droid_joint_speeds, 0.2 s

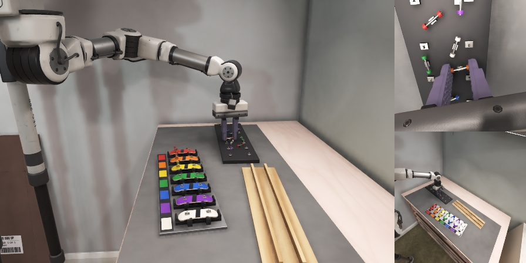R joints -66 96 105 94 85 75 60, 746 187 37, 0 0 -100, -100 -5 0, 24. Torso joints 608. Base. Camera 500 -749 375, 13 94 -31, 99 -15 -2

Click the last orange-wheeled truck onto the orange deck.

[-0.05, 0.12, -0.09, 0.09, -0.11, 0.08, -0.33, 1.00, 0.000, 0.000, 0.000, 0.00]
